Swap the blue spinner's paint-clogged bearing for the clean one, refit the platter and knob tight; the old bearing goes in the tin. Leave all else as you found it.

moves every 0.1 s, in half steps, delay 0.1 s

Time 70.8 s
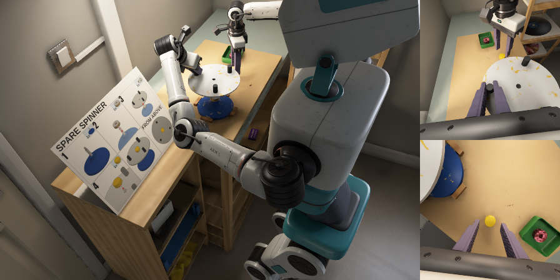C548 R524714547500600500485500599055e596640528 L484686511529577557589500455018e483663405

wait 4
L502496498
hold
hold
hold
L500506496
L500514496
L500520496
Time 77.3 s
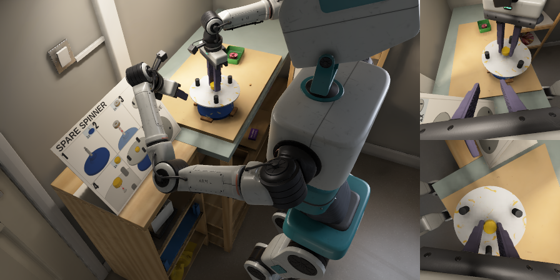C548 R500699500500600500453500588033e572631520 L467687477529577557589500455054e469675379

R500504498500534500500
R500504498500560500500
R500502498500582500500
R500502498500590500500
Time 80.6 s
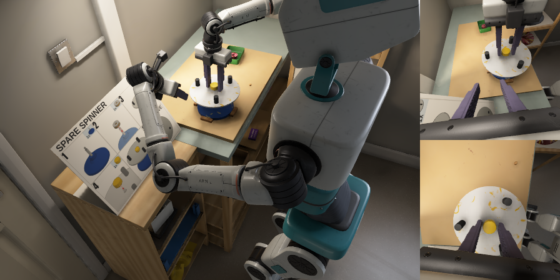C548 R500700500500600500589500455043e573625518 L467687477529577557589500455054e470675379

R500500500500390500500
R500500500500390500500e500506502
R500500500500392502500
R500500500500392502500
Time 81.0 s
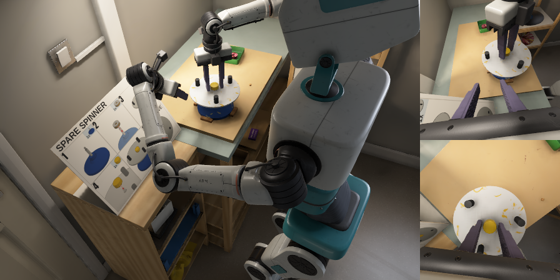C548 R500700500500600500589500545043e573628519 L467687477529577557589500455054e470675379

R500500500502390500500
R500500500502390500500
R500500500500390500500
R500500500500392500500e498504500
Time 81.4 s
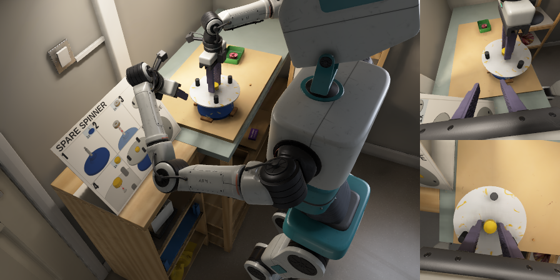C548 R500700500500600500538500593043e572630520 L467687477529577557589500455054e470675379

R500500500500392500500
R500500498500390500500
R500500500500390500500
R500500500500390500500 L500500500
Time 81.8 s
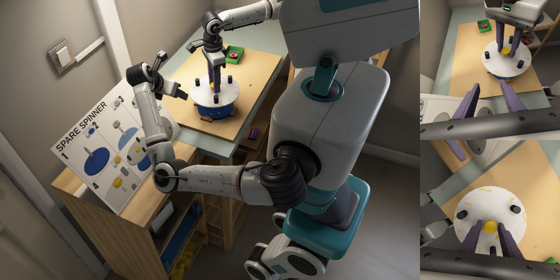C548 R500700500500600500448500586043e572632520 L467687477529577557589500455054e470675379

R500500502500392500500
R500500500500392500500e500502500
R500500500500390500500
R500500500500390500500
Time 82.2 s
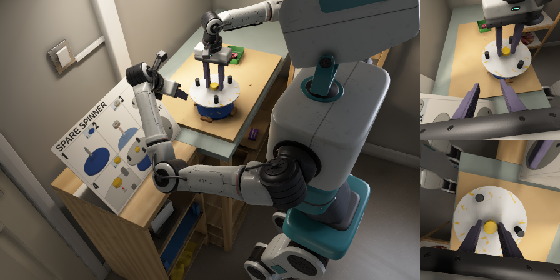C548 R500700500500600500405500531043e572634520 L467687477529577557589500455054e470676379

R500502500500392500500
R500500500500392500500
R500500500502390500500
R500500500500390500500e500500500
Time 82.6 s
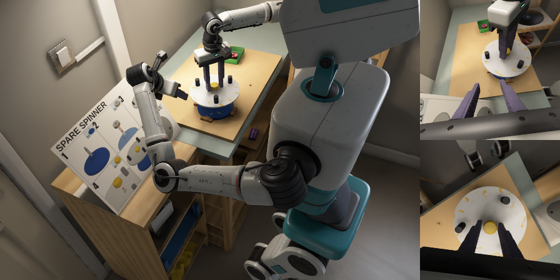C548 R500700500500600500413500451043e572636520 L467687477529577557589500455054e469676379

R500500500500390500500
R500498500500392500500
R500500500500400500500
R498500500500436502500
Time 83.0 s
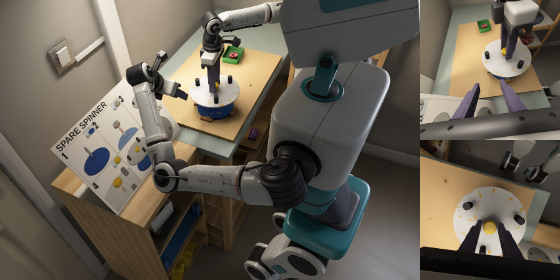C548 R500700500500600500477500403043e572636521 L467687477529577557589500455054e469675379

hold
hold
R502500500500500500476
hold
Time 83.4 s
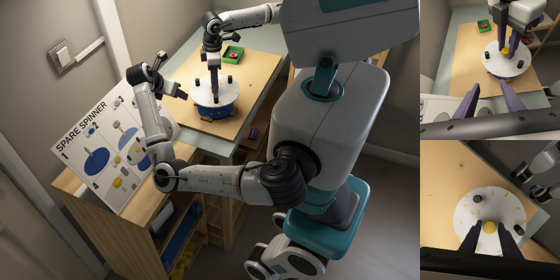C548 R500700500500600500505500400043e572637521 L467687477529577557589500455054e469675379

R500500500
hold
hold
hold
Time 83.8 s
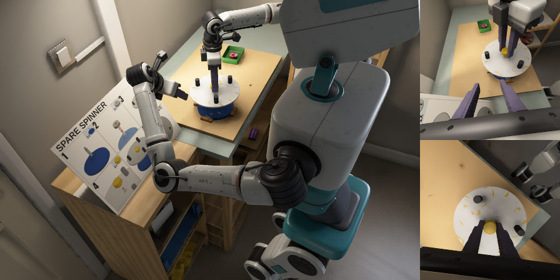C548 R500700500500600500505500400033e572637521 L467687477529577557589500455054e469675379

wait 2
R500500498500546498500
R500500498500592498500
R500500498500608500500e498488498
R500500500500608500500
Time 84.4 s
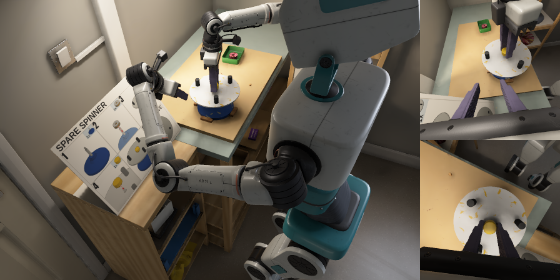C548 R500700500500600500472500404033e572637521 L467687477529577557589500455054e469675379

R500500500500610500500
R500500500500610500500
R500500500500610500500
R500500500500610500500e500490498
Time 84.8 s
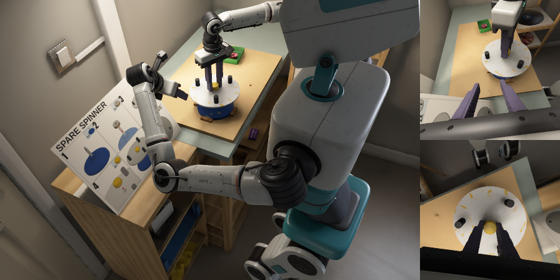C548 R500700500500600500406500465033e572635520 L467687477529577557589500455054e470675379

R500500500498610500500
R502500500498610500500
R502500500500608500500
R502500500500608500500e500488498
